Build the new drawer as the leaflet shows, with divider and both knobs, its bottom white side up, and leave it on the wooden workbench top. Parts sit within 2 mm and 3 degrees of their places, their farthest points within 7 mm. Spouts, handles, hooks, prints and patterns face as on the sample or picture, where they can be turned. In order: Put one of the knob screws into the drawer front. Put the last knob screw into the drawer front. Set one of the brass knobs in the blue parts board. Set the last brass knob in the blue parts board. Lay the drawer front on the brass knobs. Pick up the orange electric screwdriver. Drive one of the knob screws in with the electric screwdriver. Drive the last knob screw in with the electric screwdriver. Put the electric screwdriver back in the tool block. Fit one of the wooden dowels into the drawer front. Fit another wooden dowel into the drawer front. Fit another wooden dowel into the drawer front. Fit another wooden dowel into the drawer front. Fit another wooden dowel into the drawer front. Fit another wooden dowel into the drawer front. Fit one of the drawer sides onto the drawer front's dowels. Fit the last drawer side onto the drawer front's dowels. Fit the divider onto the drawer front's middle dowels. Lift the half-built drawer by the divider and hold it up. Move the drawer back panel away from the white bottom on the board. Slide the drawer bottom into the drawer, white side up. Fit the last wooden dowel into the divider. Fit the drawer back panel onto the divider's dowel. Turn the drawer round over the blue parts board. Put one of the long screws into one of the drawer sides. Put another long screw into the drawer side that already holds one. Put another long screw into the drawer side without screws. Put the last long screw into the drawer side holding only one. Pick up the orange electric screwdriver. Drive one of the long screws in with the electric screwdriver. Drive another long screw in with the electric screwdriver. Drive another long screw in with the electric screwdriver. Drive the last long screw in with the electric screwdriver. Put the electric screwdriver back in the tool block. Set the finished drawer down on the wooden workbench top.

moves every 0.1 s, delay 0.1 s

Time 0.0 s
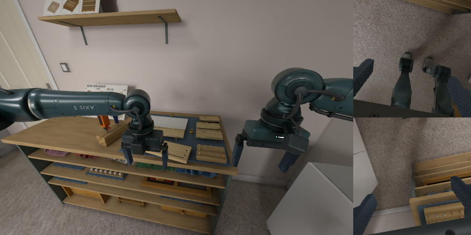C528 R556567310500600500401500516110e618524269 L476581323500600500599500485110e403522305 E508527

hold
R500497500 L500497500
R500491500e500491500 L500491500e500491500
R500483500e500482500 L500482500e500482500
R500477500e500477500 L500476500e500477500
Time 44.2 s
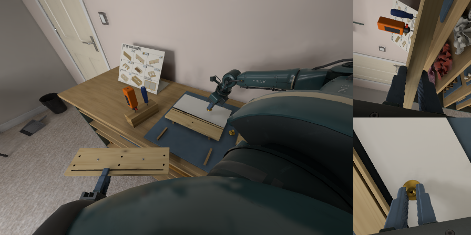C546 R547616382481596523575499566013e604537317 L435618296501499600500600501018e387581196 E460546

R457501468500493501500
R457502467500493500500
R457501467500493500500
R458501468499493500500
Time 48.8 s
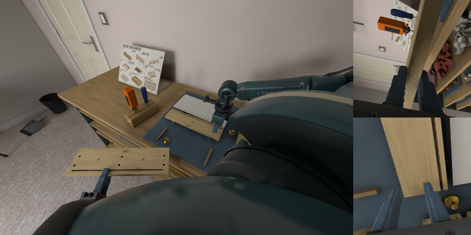C546 R553617346504600497551500586034e608536310 L435618296501499600500600501018e388581196 E460546

R551500506496500493500
R545502506497500493500
R530508504498500495500
R514514502
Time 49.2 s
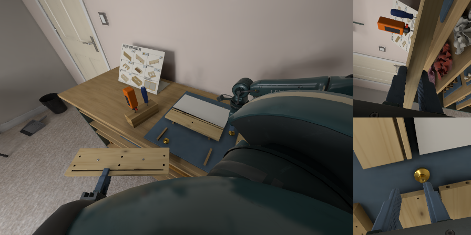C546 R573617348514599492551500586034e612534302 L435618296501499600500600501018e387581196 E460546

R504511501
hold
hold
hold
hold
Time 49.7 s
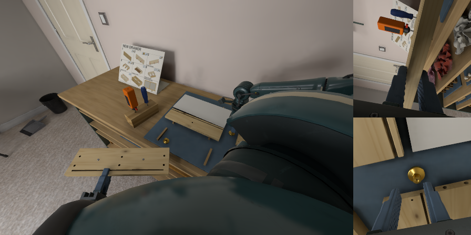C546 R575621349515598491551500586034e611533303 L435618296501499600500600501018e388581196 E460546

R502506502
R504513504499499500500
R504516505
R503515503
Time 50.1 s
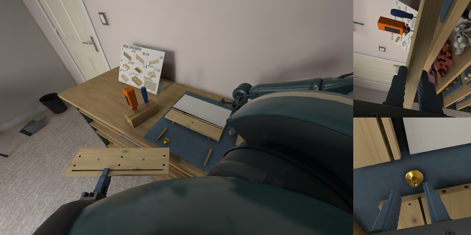C546 R576624350515598491551500586034e611534304 L435618296501499600500600501018e388581196 E460546

R502513501
R501510500
R500506500
hold
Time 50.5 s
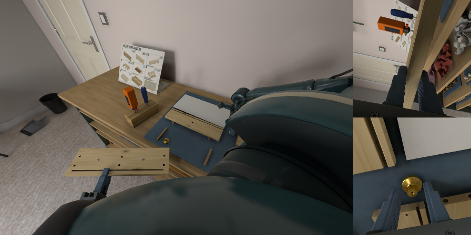C546 R577630350515598491551500586034e609534307 L435618296501499600500600501018e388581196 E460546

R500500500
R500500500500500500466
hold
hold
hold
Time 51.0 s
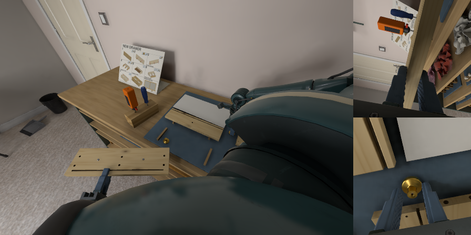C546 R577630350515598491551500586025e609534308 L435618296501499600500600501018e388581196 E460546

hold
hold
hold
hold
R500490500e504502493
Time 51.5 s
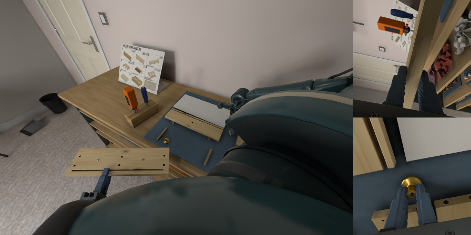C546 R577630350515598491551500586013e609534308 L435618296501499600500600501018e388581196 E460546

R500479500
R498468498501501500500
R492464494500503500500
R478475484500510500500
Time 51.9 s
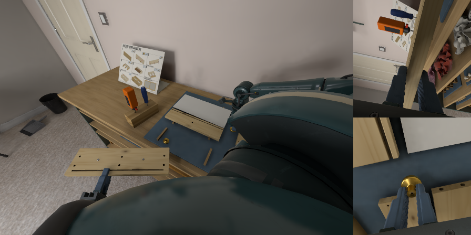C546 R576620350515598491552500586013e611534303 L435618296501499600500600501018e387581196 E460546

R465491474499516499500
R458500470499519499500e496505512
R457503469499520500500e492507516
R456503469500520501500e490506519
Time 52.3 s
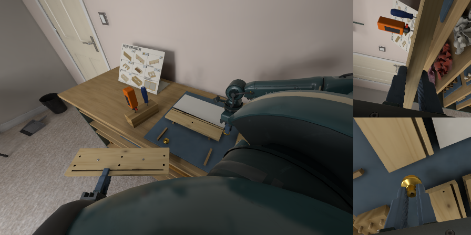C546 R561616339513598488570500571013e611534304 L435618296501499600500600501018e388581196 E460546

R456502469500520500500e488506523
R456502470500520500500
R457503470499520500500
R459503470499519500500
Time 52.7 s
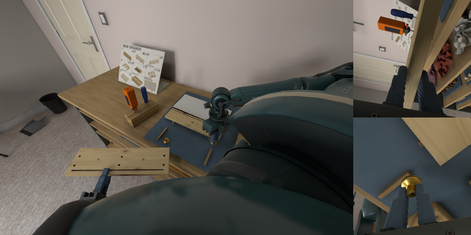C546 R541617326509598485588499548013e605537314 L435618296501499600500600501018e387581196 E460546

R462504472500518500500
R472510480500513500500
R483518488500508501500
R492522495500504501500
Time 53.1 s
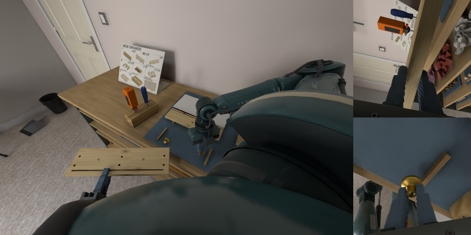C546 R527620316506598483596499528013e595541327 L435618296501499600500600501018e388581196 E460546

R498520499
R500511500
hold
hold
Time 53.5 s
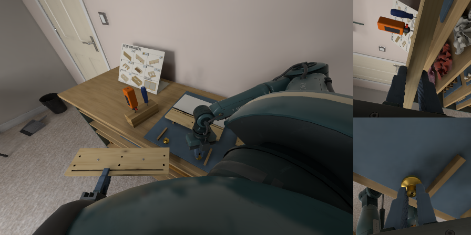C546 R525627316505598483597500526013e592543330 L435618296501499600500600501018e388581196 E460546

R501503500500501500500
R501506500
R501507500
R500506500
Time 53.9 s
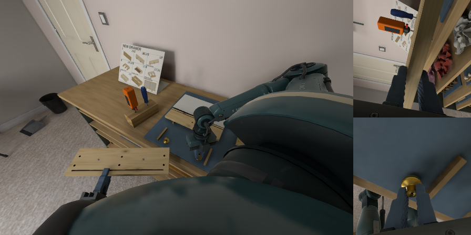C546 R526629315504598483597500525013e591543330 L435618296501499600500600501018e388581196 E460546

hold
R500501500500500500517
hold
hold
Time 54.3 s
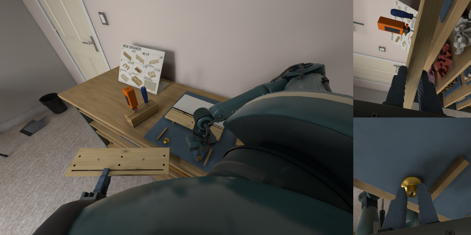C546 R526630316504598483597500525021e591544331 L435618296501499600500600501018e388581196 E460546

hold
hold
hold
R500491500
R500482500500501500500
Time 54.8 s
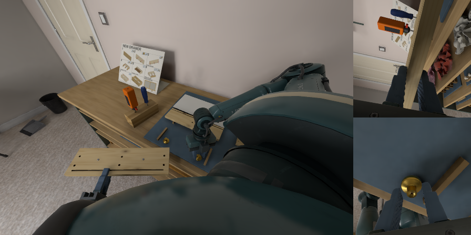C546 R526630315505598483597500525030e591544331 L435618296501499600500600501018e388581196 E460546

R498474503501504500500
R495470507502508499500
R493474511503513499500
R491481513504516499500
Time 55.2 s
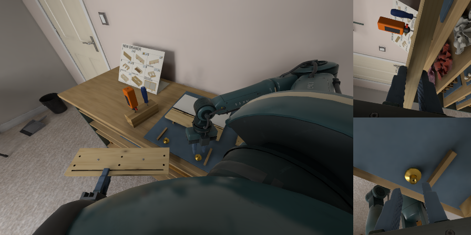C546 R524618318503599485599499516030e594541328 L435618296501499600500600501018e387581196 E460546

R490485514504518499500
R489486514504518500500
R489485514504518500500
R490485514504517499500
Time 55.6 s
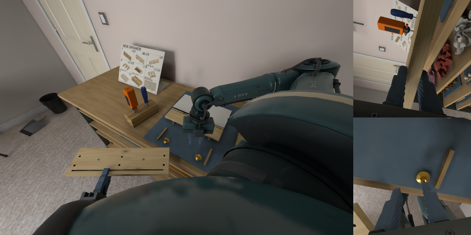C546 R520611324501600490599498489030e593540329 L435618296501499600500600501018e388581196 E460546

R490485514504517499500
R490486514504517500500
R491486514504517499500e493495506 Le500500500
R492487513503516499500
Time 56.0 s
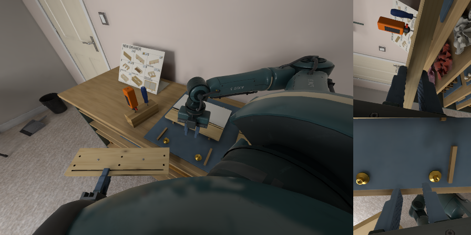C546 R515605330500600496593499464030e590540331 L435618296501499600500600501018e388581196 E460546

R493490510503512500500
R495493506502508500500
R498496503
hold
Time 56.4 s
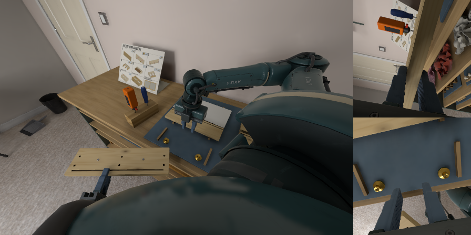C546 R513601334500600500586500449030e588539334 L435618296501499600500600501018e387581196 E460546

hold
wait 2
L508499504501502500500
L518499508501505500500
L527499513501507499500
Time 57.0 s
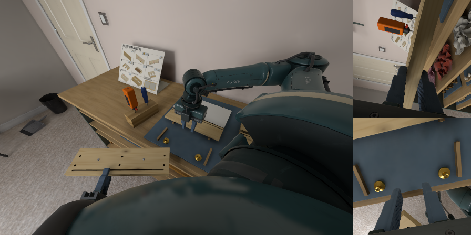C546 R513601334500600500586500449030e588539334 L437618297502499600500600501018e388581197 E460546

L533499516501509499500e506508523
L537499518501510499500e507508526
L537500517500510500500e509508525
L537499517500509500500e510508525
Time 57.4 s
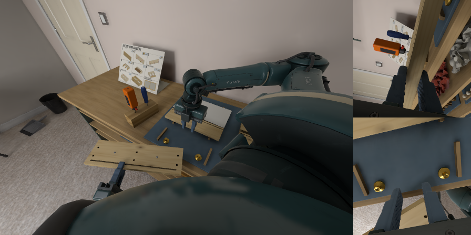C546 R513601334500600500586500449030e587539334 L450618303515499599501600501018e390584205 E460546

L536499517501509499500e511507525
L536499517501510499500e512506525
L536499517501510500500e512505525
L537499517500509499500e514505526
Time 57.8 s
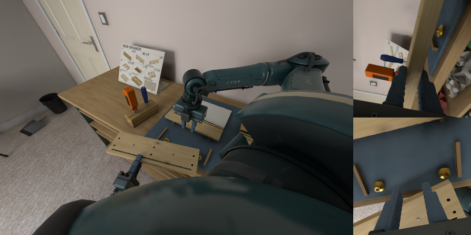C546 R513601334500600500586500449030e587539334 L466618311529499596500600501018e395588216 E460546

L537499516500509499500e515504526
L536499516501510499500
L536500516501510500500
L532502515500508499500
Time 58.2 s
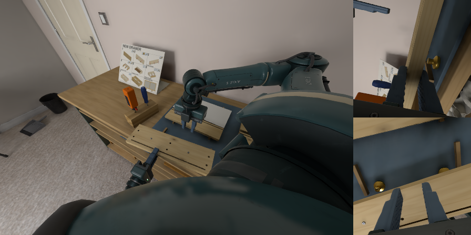C546 R513601334500600500586500449030e587539334 L482619318543499591500600501018e402589228 E460546

L527504512500507499500
L517508507
L507510503501502499500
L501507500
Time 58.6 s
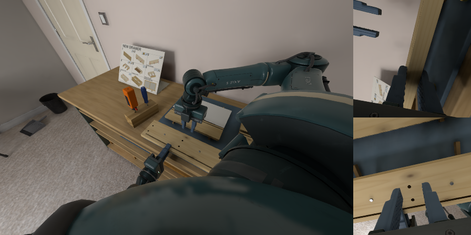C546 R513601334500600500586500449030e587539334 L494621323551499586500600501018e409591236 E460546

L500502500
hold
hold
L500502500499500500500
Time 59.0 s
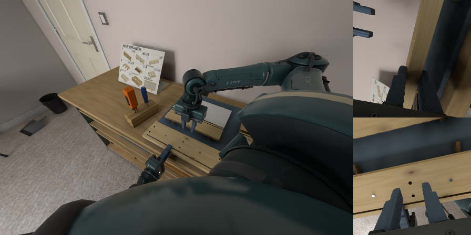C546 R513601334500600500586500449030e587539334 L494623323552499585500600501018e410591236 E460546

L499504500e500498503
L500503501
L500500502500500499500
hold
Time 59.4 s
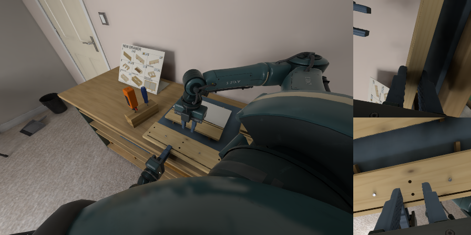C546 R513601334500600500586500449030e587539334 L494625324552500585500600500018e410591237 E460546

L498499500
hold
L499499498
hold
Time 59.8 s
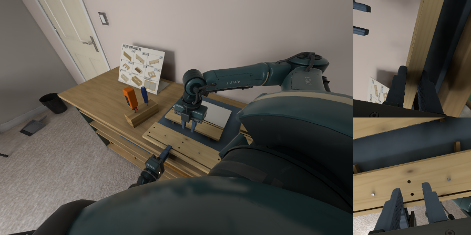C546 R513601334500600500586500449030e587539334 L494625324552501585500600500018e410591237 E460546

L501499498
hold
L502499499
L502499500
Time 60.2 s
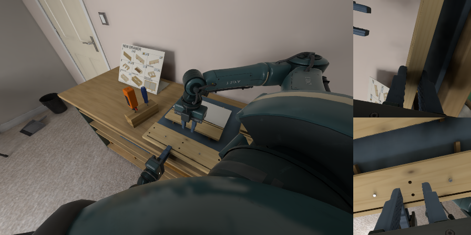C546 R513601334500600500586500449030e587539334 L494625323552501585500600500018e410591237 E460546

L501499501
L500498502
hold
L499499501
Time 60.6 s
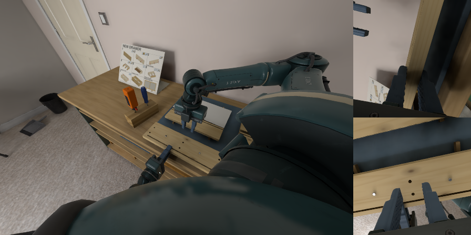C546 R513601334500600500586500449030e587539334 L494625324552501585500600500018e410591237 E460546

L499499500
L499499499
hold
L500499499
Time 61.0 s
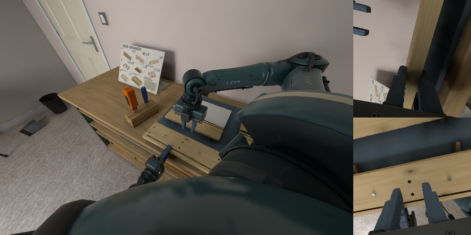C546 R513601334500600500586500449030e587539334 L494625324552501585500600500018e410591237 E460546

hold
hold
L501500500
L501501500
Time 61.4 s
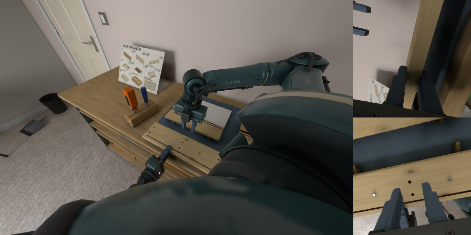C546 R513601334500600500586500449030e587539334 L494625323552501585500600500018e410591237 E460546

L501502500
hold
hold
L500499499
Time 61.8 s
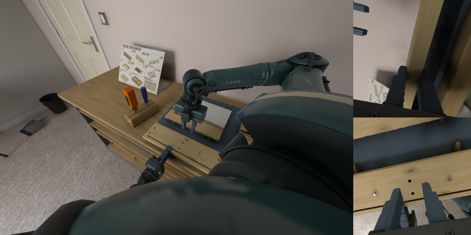C546 R513601334500600500586500449030e587539334 L494625324552500585500600500018e410591237 E460546

hold
hold
R493497505500501500540
R484494510500502500540
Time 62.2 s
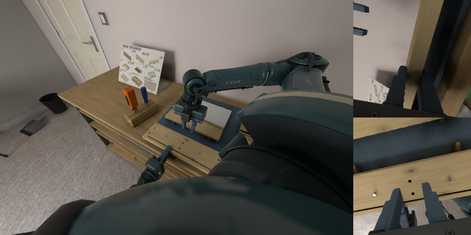C546 R512601334500600500586500449030e587539334 L494625323552500585500600500018e410591237 E460546

R474490517500503500540
R466486523499503501500
R461484526499503501500
R458483528500504501500e459493518
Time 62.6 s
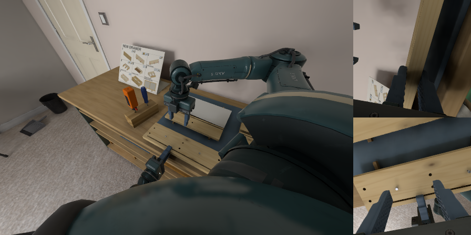C546 R500596342499600499584500446066e578538340 L494625323552500585500600500018e410591237 E460546

R458483528500504500500e458492516
R458483528499504500500e458492513
R458483528499504501500e457493510
R458483528500504501500e459493507
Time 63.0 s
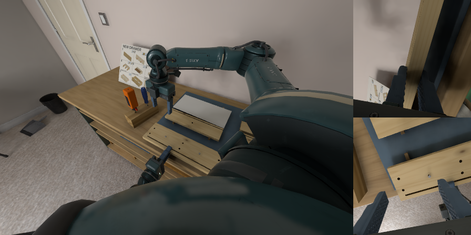C546 R482589355499600497580499441074e560536347 L494626323552500585500600500018e411591237 E460546

R458483528500504501500
R457483529500504501500
R457484528500504501500
R458484528500504501500
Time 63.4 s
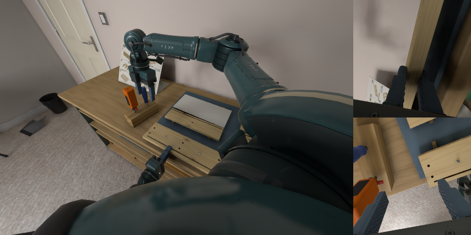C546 R464581367498600496577499436074e540532350 L494625323552500585500600500018e410591237 E460546

R460484528500504501500
R463486526500504501500
R471489520501503501500
R480492514501502501500
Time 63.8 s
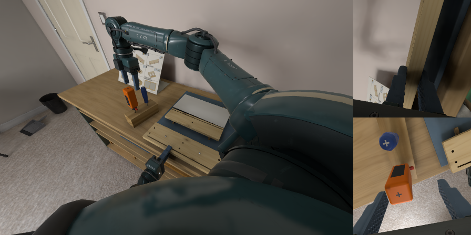C546 R447575378497600495573499432074e517529346 L494625323552500585500600500018e410591237 E460546

R491496508
hold
R500500501
hold
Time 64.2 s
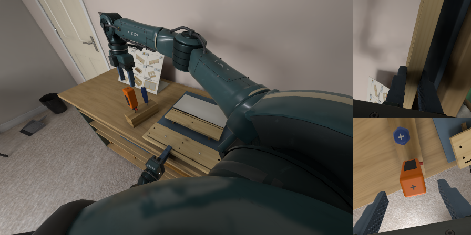C546 R444573381496600496572500431074e508528342 L494625323552500585500600500018e410591237 E460546

hold
R499508499501500500500
R499517498
R499523498
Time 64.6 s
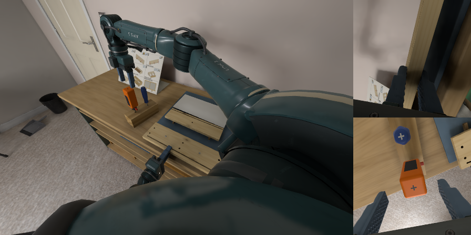C546 R443575381496600497572500431074e508528342 L494625323552500585500600500018e410591237 E460546

R499525499501499500500
R499527500
R500526500500500500500
R500526500
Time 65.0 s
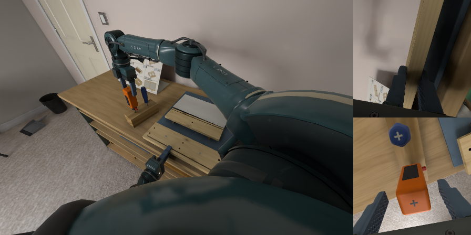C546 R443587380497600498573501431074e509533343 L494625323552500585500600500018e410591237 E460546

R500526500
R500523500
R500519500
R500510500
